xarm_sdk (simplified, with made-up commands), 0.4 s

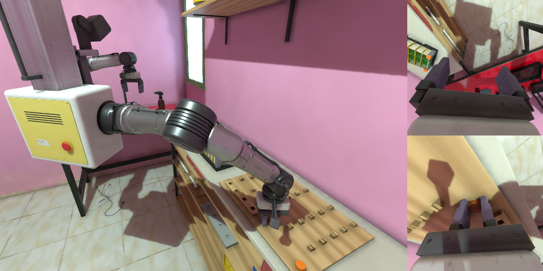R -29 -767 22, -1 0 -100, -17 99 0, 24. L 449 12 336, 0 0 -100, 0 100 0, 94. Base. Camera -544 -677 557, 88 23 -41, 25 -97 -1
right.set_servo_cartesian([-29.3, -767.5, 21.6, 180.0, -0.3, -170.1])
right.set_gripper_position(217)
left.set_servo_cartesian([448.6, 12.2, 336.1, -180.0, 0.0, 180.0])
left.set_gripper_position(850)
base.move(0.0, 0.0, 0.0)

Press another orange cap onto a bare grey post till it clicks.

right.set_servo_cartesian([-29.1, -767.4, 87.7, 179.9, -0.3, -170.1])
right.set_gripper_position(0)
